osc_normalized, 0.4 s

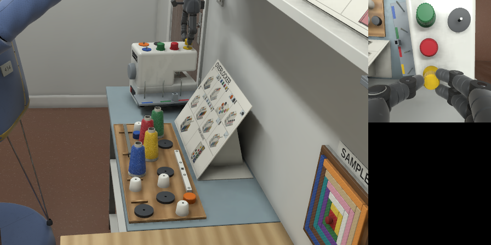R 793 270 286, -1 0 -100, -20 98 0, 19, tips 0 -21 176, 15 19 178, -15 21 177. Base. Camera 786 -1751 905, 1 90 -45, 100 3 8

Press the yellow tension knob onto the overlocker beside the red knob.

[-0.011, 0.004, -0.032, 0.000, 0.000, 0.000, 0.97, 0.000, 0.091, -0.050, 0.000, -0.071, -0.036, 0.000, -0.075, -0.037, 0.000, 0.000, 0.000]
